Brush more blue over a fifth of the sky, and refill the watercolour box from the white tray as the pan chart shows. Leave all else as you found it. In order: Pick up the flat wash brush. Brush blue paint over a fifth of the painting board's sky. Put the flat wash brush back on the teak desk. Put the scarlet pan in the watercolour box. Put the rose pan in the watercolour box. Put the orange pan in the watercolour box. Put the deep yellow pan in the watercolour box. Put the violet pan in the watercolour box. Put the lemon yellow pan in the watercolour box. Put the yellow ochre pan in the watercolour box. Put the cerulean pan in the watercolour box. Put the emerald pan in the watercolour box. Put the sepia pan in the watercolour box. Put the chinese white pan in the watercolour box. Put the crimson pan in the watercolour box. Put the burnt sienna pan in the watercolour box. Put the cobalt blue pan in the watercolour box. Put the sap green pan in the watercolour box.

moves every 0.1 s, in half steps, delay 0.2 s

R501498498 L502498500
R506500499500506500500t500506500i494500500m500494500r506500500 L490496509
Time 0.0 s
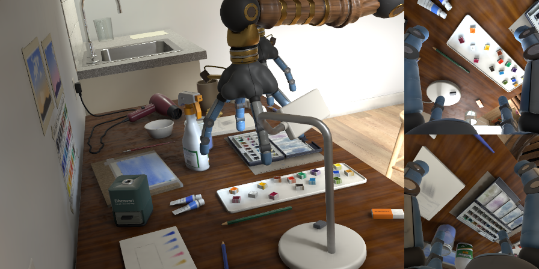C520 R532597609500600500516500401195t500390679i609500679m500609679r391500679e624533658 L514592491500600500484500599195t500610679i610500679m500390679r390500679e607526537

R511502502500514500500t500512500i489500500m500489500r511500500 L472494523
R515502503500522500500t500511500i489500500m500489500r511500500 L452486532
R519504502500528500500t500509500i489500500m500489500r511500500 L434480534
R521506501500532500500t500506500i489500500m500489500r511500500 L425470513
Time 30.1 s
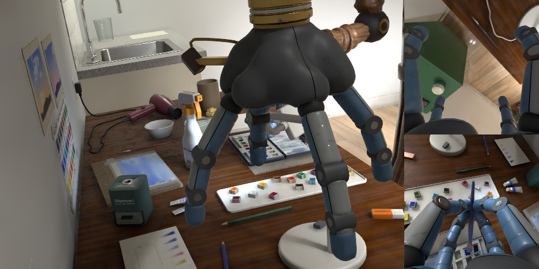C520 R525599523481563424427542553008t500486677i514502677m502514677r487498677e629558628 L514558363500600500478500598195t500610679i610500679m500390679r390500679e542497463

R480498501t504519488
R518500501t504519487
R524500500t504519487
R486498502t504519488
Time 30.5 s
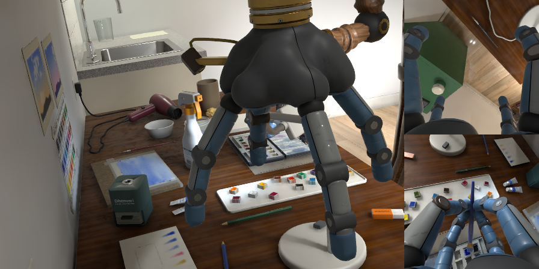C520 R525599523481563424427542553008t500486677i514502677m502514677r487498676e629558628 L514558363500600500478500598195t500610679i610500679m500390679r390500679e542497463

R480498503t504519487
R518500501t504519488
Rt504519488
R486500502t504519487
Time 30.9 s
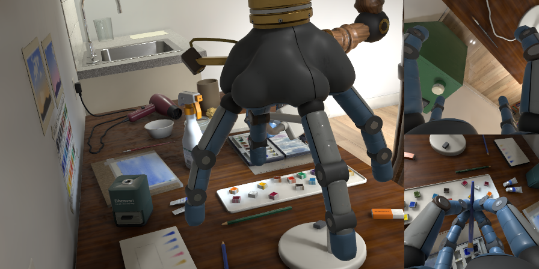C520 R525599523481563424426542553008t500486677i514502677m502514677r487498676e629558628 L514558363500600500478500598195t500610679i610500679m500390679r390500679e542497463

R478500502t504519487
R516500501t504519487e504498512
R525500502t504519487
R486498502t504519488
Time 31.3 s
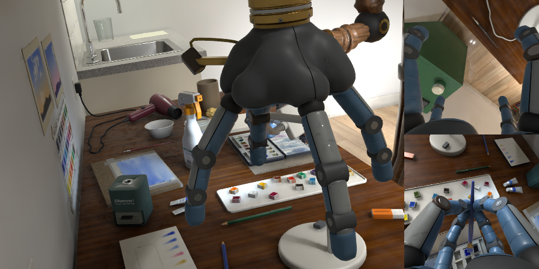C520 R525599523481563424426542553008t500486677i514502677m502514677r487498676e629558628 L514558363500600500478500598195t500610679i610500679m500390679r390500679e542497463

R476498502t504519488
R511500502t504519488r520516487
R525500502t504519488
R509500503t504519487
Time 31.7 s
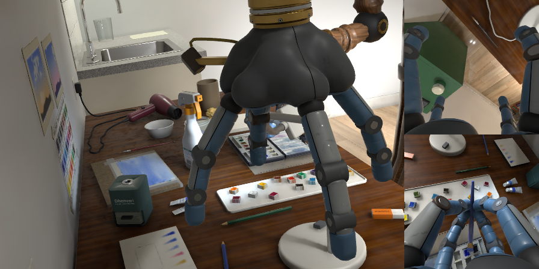C520 R525599523481563424426542553008t500486677i514502677m502514677r487498676e629558629 L514558363500600500478500598195t500610679i610500679m500390679r390500679e542497463

R496498503t504519487
Rt504519487
Rt504519487
Rt504519487
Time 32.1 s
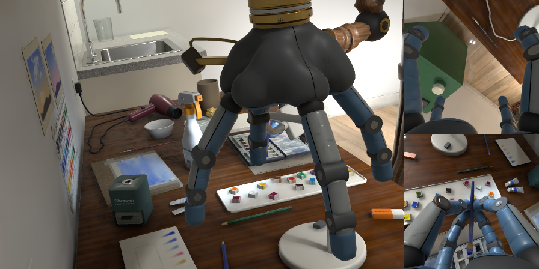C520 R527599523481563424426542553008t500486677i514502677m502514677r487498676e630557630 L514558363500600500478500598195t500610679i610500679m500390679r390500679e542497463

Rt504519487
R508500501t504519487
R519500503t504519487
R507498503t504519488
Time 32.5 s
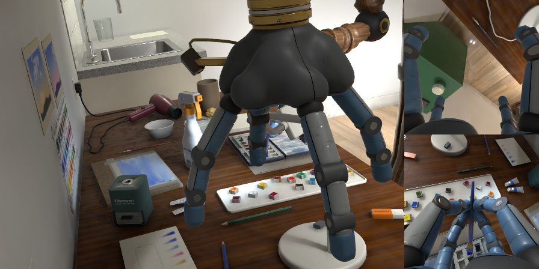C520 R527599523481563424427542553008t500486677i514502677m502514677r487498676e630557629 L514558363500600500478500598195t500610679i610500679m500390679r390500679e542497463

R472498501t504519488
R474498500t504518488
R518500501t504519487
R525500504t504519487
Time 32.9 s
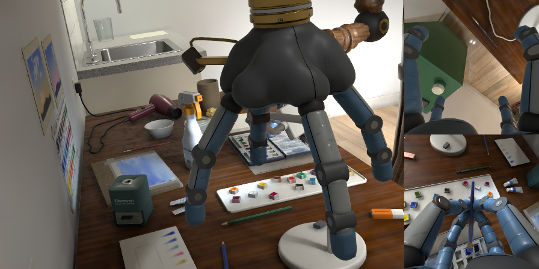C520 R524599523481563424426542553008t500486677i514502677m502514677r487498677e629558629 L514558363500600500478500597195t500610679i610500679m500390679r390500679e542497463

R486498502t504519488
R480500501t504519487
R518500501t504519487
R525500502t504519487
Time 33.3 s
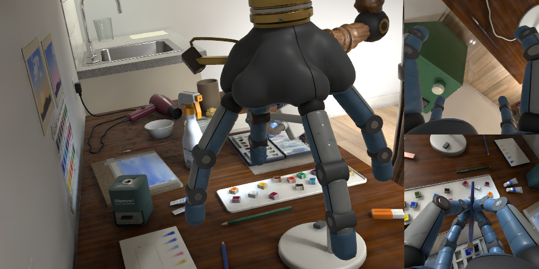C520 R525599523481562424426542553008t500486677i514502677m502514677r487498677e629558629 L514558363500600500478500597195t500610679i610500679m500390679r390500679e542497463

R486500502t504519487
R480500503t504519488
R519500503t504518487
R523500502t504518487
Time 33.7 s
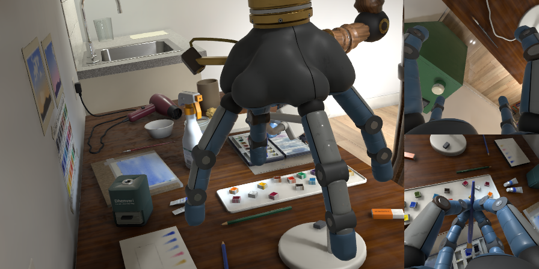C520 R525599523481563424426542553008t500486677i514502677m502514677r487498677e629558629 L514558363500600500478500597195t500610679i610500679m500390679r390500679e542497463

R484500503t504518487
R480498501t504519488
R518500501t504519488
R525500502t504518488
